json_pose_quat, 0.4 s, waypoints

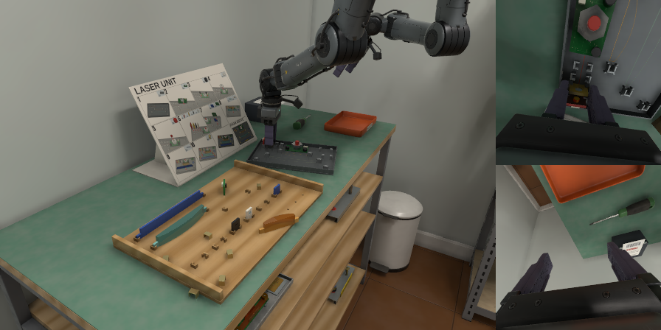R 397 -401 203, 48 -1 -88, 1 100 0, 94. L 433 37 32, 1 0 -100, -41 91 0, 35. Base. Camera -256 975 499, 58 -69 -44, -76 -64 0
{"right": {"position": [0.397, -0.401, 0.203], "rotation": [0.248, 0.005, 0.969, -0.002], "gripper": 0.094}, "left": {"position": [0.433, 0.037, 0.032], "rotation": [0.004, -0.211, 0.978, 0.001], "gripper": 0.035}, "base": [0.000, 0.000, 0.000]}

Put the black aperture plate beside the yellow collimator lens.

{"left": {"position": [0.429, 0.043, 0.062], "rotation": [0.005, -0.210, 0.978, 0.001]}}
